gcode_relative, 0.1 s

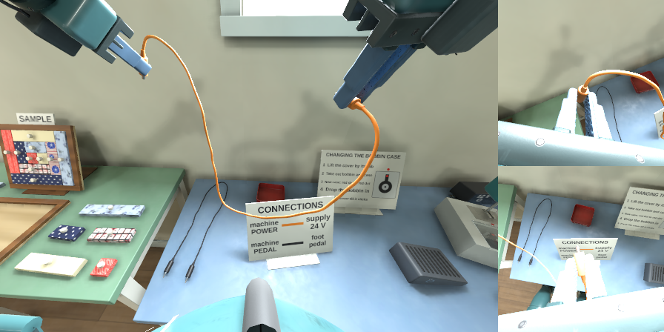R 342 -115 472, 46 12 -88, 35 -93 5, 12. L 428 206 496, 77 -5 -63, -41 -80 -43, 13. Base. Head 3 38. Camera 115 4 530, 79 4 -61, 5 -100 0

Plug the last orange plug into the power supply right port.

T1 G91 G1 X-0.9 Y-1.7 Z0.7 A0.1 B-0.3 C0.2 S0.0
T2 G91 G1 X-0.3 Y-0.1 Z1.3 A-0.4 B0.0 C0.0 S0.0
